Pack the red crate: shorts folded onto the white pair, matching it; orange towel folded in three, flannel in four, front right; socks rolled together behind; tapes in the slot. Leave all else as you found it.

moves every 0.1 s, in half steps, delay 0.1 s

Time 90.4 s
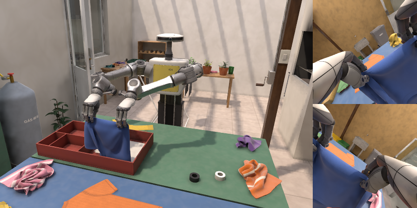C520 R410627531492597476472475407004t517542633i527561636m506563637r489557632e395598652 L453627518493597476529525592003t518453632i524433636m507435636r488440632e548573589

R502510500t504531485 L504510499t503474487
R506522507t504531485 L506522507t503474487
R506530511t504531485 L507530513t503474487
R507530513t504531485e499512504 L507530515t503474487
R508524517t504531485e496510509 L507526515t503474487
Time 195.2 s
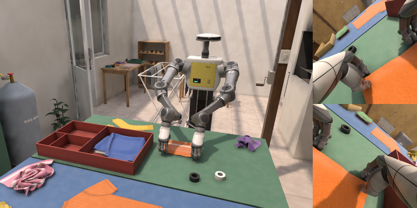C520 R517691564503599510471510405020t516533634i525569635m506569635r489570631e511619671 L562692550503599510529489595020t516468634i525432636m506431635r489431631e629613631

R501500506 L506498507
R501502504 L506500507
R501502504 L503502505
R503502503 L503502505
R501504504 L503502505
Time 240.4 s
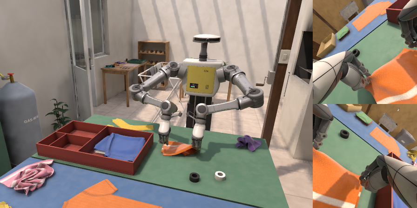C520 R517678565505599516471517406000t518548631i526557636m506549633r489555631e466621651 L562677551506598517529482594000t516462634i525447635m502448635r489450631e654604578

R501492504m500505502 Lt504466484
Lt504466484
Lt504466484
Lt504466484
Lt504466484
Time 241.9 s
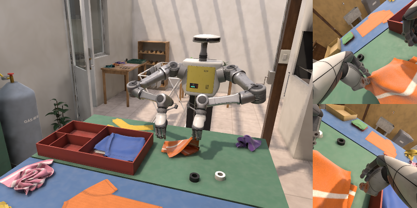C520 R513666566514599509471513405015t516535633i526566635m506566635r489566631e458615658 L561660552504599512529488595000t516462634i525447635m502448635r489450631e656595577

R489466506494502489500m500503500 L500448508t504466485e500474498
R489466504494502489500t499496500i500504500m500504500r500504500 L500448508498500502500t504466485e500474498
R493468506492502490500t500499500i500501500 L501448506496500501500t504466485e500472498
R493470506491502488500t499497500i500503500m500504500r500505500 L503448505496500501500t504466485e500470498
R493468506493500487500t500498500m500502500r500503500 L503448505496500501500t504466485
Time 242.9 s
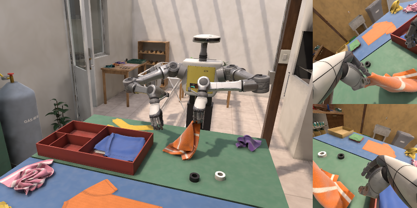C520 R509650568536593495471506405035t514525634i525576636m506576635r489577631e450612671 L561633555501600505529495596000t516462634i525446635m502448635r489450631e659580577

R496470509490500482500t500498500i500501500m500502500r500501500 L504448507496500501500t504466484
R496472511490500482500t499496500i500504500m500504500r500504500 L504450507496500501500t504466484
R498472511490500484500t500499500i500502500m500502500r500502500 L504448507496500501500t504466485e503466503
R498472511492500481500t499496500i500505500m500504500r500505500 L504448509t504466485
R498472509492500481500t500498500i500501500m500501500r500501500 L504448509498500500500t504466485
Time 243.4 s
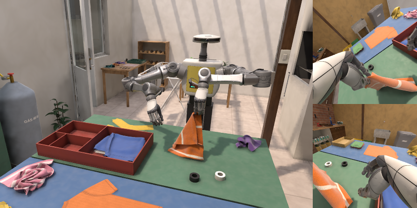C520 R508642570551585487471503404043t514521634i525581636m506581635r488581631e447612679 L562620557501600502529498596000t516462634i525446635m502448635r489450631e659571578

R498472509490500482500t499495500i500504500m500504500r500504500e493496524 L504448507496500501500t504466485
R500474510492502481500t500498500i500501500m500501500r500501500 L505448505t504466484
R500474510492502481500t499496500i500504500m500504500r500504500 L505448505t504466484
R502476508492500481500t500499500i500501500m500501500r500501500 L503448503t504466484
R501476506494500481500t499496500i500504500m500505500r500504500 L503448503t504466485
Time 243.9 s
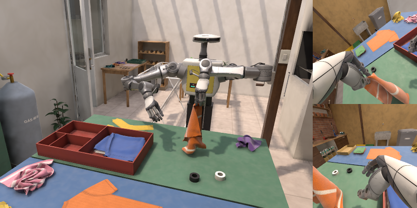C520 R508635571565574480471500404052t513517634i525585636m507585635r488585631e445612686 L562606558500600500529500596000t516462634i525446636m502448635r489450631e660564579

R501476506494500483500t500499500i500502500m500502500r500502500 L503448503498500500500t504466485
R503476505494500483500t499496500i500505500m500504500r500505500 L502448502498500498500t504466484
R507476505494500483500t500498500i500502500m500501500r500502500 L502448502499500496500t504466484
R507478505494500483500t499495500i500504500m500504500r500504500 L503448503499500494500t504466485
R509478504494500483500t500498500i500501500m500502500r500501500 L501446504496500493500t504466485
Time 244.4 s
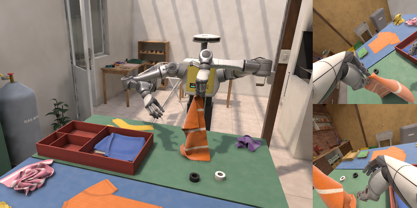C520 R509628572576561477471500404061t512512634i525589636m507589635r488590631e444613690 L562593558503600499529500596000t517462634i525446636m502448635r489450631e658556581

R511480504494500483500t499496500i500504500m500505500r500504500 L500448502496500491500t504466484
R513480501494500483500t500498500i500502500m500502500r500502500 L500448502496500489500t504466484e476460511
R515478501494500483500t499495500i500505500m500504500r500505500 L500448502495500487500t504466484
R517480503494500483500t500497500i500503500r500503500 L501448504495500487500t504466484
R517482503494500483500t499496500i499504500m500504500r500504500 L503448503495500487500t504466484
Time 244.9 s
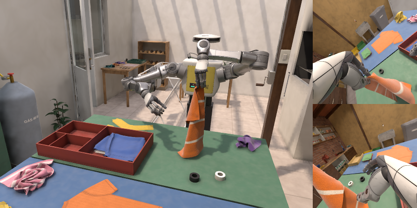C520 R512623572584547474470500404072t511507634i525595636m507595635r488596631e445616692 L562579558513599495529501596000t516462634i525446635m502448635r489450631e652546584

R516482501496500482500i499503500m500503500r500503500 L503452503497500486500t504466484
R516484501497500484500t500497500m500503500 L500458502497500488500t504466484e473466516
R515486501496500489500i500502500r500502500 L500466502496500491500t504466484e479462519
R511490502496500493500 L503472503496500493500t504466484e485466517
R508492500499500494500 L503480503497500495500t504466484e490478512
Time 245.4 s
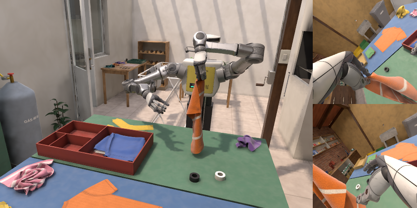C520 R515619572589535472471500404078t511504634i525599636m507598635r488599631e446621692 L562569558523597493529500596000t516462634i525446635m502448635r489450631e647536589

R506496501 Lt504466484e493490506
Lt504466484
Lt504466484
Lt504466484
Lt504466484
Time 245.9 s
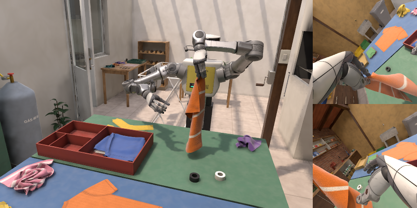C520 R516618572590534472471501404079t511504634i525599636m507598635r488599631e447621692 L562568558525597492529501596000t516462634i525446635m502448635r489450631e646534590

Lt504466484
R505498503 L505498503t504466484
Lt504466484
Lt504466484
L504498501t504466484
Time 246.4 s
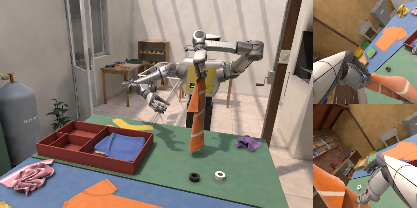C520 R516618572590534472471501404079t511504634i525599636m507598635r488599631e447621692 L562568558525597492529501596000t516462634i525446635m502448635r489450631e646534590

Lt504466484
Lt504466484
Lt504466484
Lt504466484
Lt504466484
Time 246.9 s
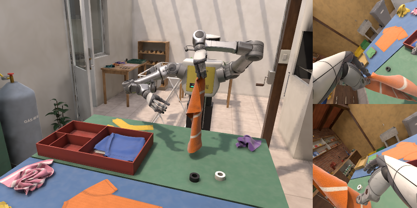C520 R516618572590534472471501404079t511504634i525599636m507598635r488599631e447621692 L562568558525597492529501596000t516462634i525446635m502448635r489450631e646534590

Lt504466484
Lt504466484
Lt504466484
Lt504466484
Lt504466484
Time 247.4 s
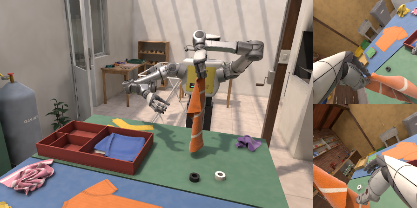C520 R516618572590534472471501404079t511504634i525599636m507598635r488599631e447621692 L562568558525597492529501596000t516462634i525446635m502448635r489450631e646534590

Lt504466484
Lt504466484
Lt504466484
Lt504466484
Lt504466484
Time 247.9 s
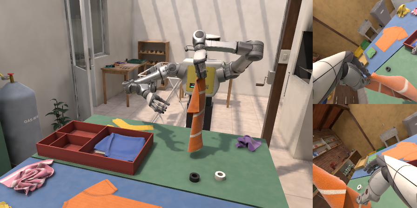C520 R516618572590534472471501404079t511504634i525599636m507598635r488599631e447621692 L562568558525597492529501596000t516462634i525446635m502448635r489450631e646534590

Lt504466484
Lt504466484
Lt504466484
Lt504466484
Lt504466484
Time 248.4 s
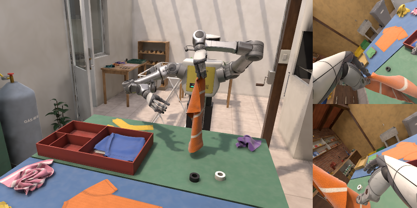C520 R516618572590534472471501404079t511504634i525599636m507598635r488599631e447621692 L562568558525597492529501596000t516462634i525446635m502448635r489450631e646534590

Lt504466484
Lt504466484
Lt504466484
Lt504466484
Lt504466484
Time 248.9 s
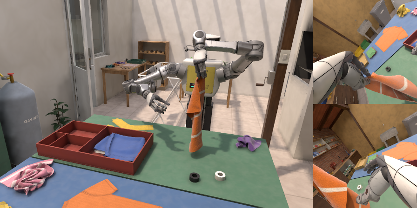C520 R516618572590534472471501404079t511504634i525599636m507598635r488599631e447621692 L562568558525597492529501596000t516462634i525446635m502448635r489450631e646534590

Lt504466484
Lt504466484
Lt504466484
Lt504466484
Lt504466484
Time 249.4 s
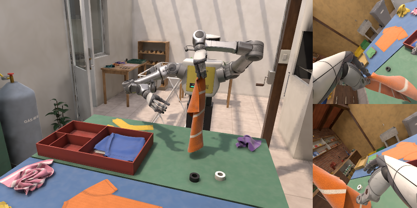C520 R516618572590534472471501404079t511504634i525599636m507598635r488599631e447621692 L562568558525597492529501596000t516462634i525446635m502448635r489450631e646534590

Lt504466484
Lt504466484
Lt504466484
Lt504466484
Lt504466484
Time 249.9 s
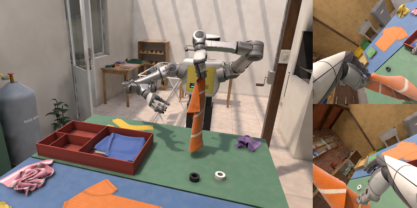C520 R516618572590534472471501404079t511504634i525599636m507598635r488599631e447621692 L562568558525597492529501596000t516462634i525446635m502448635r489450631e646534590

Lt504466484
Lt504466484
Lt504466484
Lt504466484
Lt504466484
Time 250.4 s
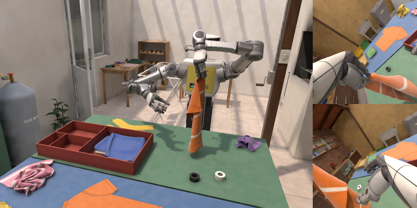C520 R516618572590534472471501404079t511504634i525599636m507598635r488599631e447621692 L562568558525597492529501596000t516462634i525446635m502448635r489450631e646534590

Lt504466484
Lt504466484
Lt504466484
Lt504466484
Lt504466484
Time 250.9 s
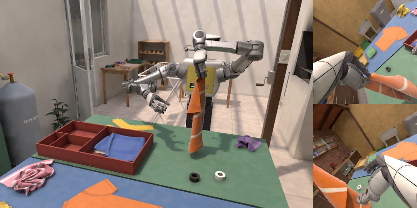C520 R516618572590534472471501404079t511504634i525599636m507598635r488599631e447621692 L562568558525597492529501596000t516462634i525446635m502448635r489450631e646534590

Lt504466484
Lt504466484
Lt504466484
Lt504466484
Lt504466484
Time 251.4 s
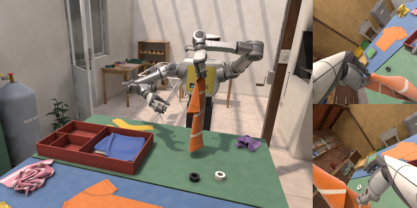C520 R516618572590534472471501404079t511504634i525599636m507598635r488599631e447621692 L562568558525597492529501596000t516462634i525446635m502448635r489450631e646534590

Lt504466484
Lt504466484
Lt504466484
Lt504466484
Lt504466484
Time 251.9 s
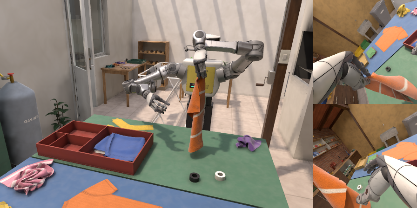C520 R516618572590534472471501404079t511504634i525599636m507598635r488599631e447621692 L562568558525597492529501596000t516462634i525446635m502448635r489450631e646534590

Lt504466484
Lt504466484
Lt504466484
Lt504466484
Lt504466484
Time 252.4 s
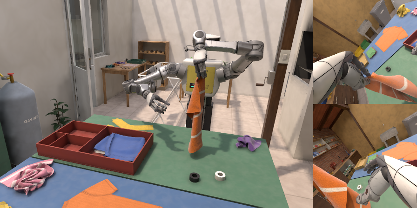C520 R516618572590534472471501404079t511504634i525599636m507598635r488599631e447621692 L562568558525597492529501596000t516462634i525446635m502448635r489450631e646534590

Lt504466484
Lt504466484
Lt504466484
Lt504466484
Lt504466484
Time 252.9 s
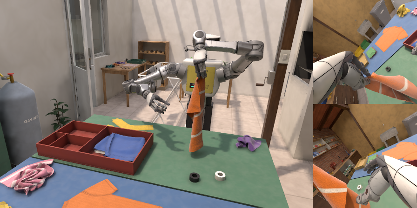C520 R516618572590534472471501404079t511504634i525599636m507598635r488599631e447621692 L562568558525597492529501596000t516462634i525446635m502448635r489450631e646534590

Lt504466484
Lt504466484
Lt504466484
Lt504466484
Lt504466484
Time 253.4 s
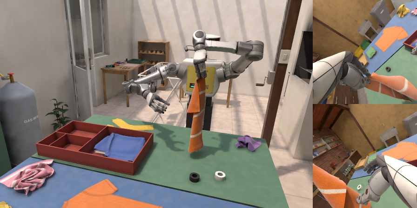C520 R516618572590534472471501404079t511504634i525599636m507598635r488599631e447621692 L562568558525597492529501596000t516462634i525446635m502448635r489450631e646534590

Lt504466484
Lt504466484
Lt504466484
Lt504466484
Lt504466484
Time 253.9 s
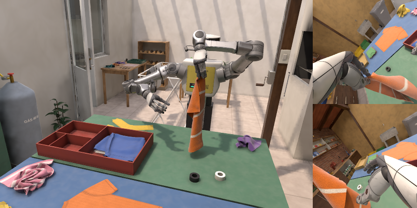C520 R516618572590534472471501404079t511504634i525599636m507598635r488599631e447621692 L562568558525597492529501596000t516462634i525446635m502448635r489450631e646534590

Lt504466484
Lt504466484
Lt504466484
Lt504466484
Lt504466484
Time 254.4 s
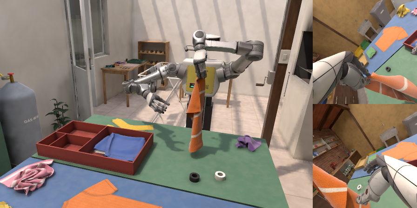C520 R516618572590534472471501404079t511504634i525599636m507598635r488599631e447621692 L562568558525597492529501596000t516462634i525446635m502448635r489450631e646534590

Ri500499500r500499500 L503498503500502500500t504466484
R504496499498498500500t500502500i500500499m500499500 L503498503500506502500t504466484
R503496497498496500500t500499500i500502500 L503496505500510502500t504466484
R501494496500494500500i500501500 L505496505500514502500t504466484
R501494494500492502500t500505500i500496500m500498500r500498500 L503494505503520503500t504466484
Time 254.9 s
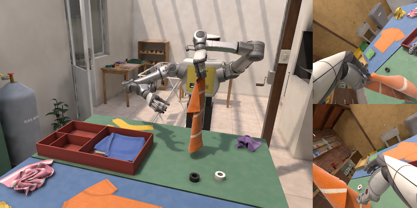C520 R516618571591534475473500404079t511503634i525600636m507598635r488598631e446619690 L562568559523597490536501593000t516462634i525446635m502448635r489450631e649535589

R498494492500490502500t500499500i500501500m500499500r500499500 L503494505503524503500t504466484
R498492492500490500500t500501500i500499500m500498500r500497500e495468478 L504494507501526504500t504466485
R498492492500490500500m500499500e497474478 L504494507501526504500t504466485
R500492492500490502500t500509500i500493500m500497500r500497500e501484477 L504494507503526503500t504466485
R500492492500490502500t500500499i500499500e505496476 L502494510503528503500t504466485
